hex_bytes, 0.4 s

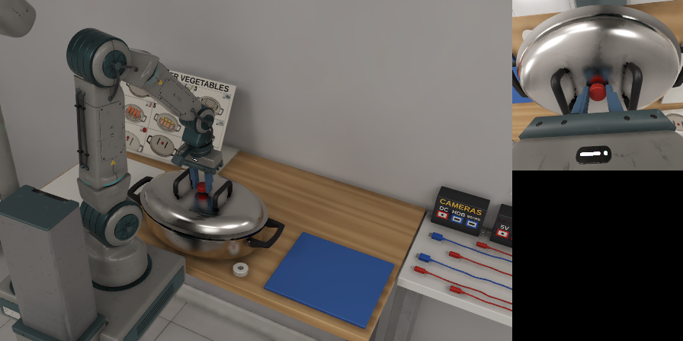R -110 912 1271, 4 100 8, -89 0 45, 30. Base. Camera 1067, 2 56 83, 100 -4 0

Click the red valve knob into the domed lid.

80580185D80080080090F800800800
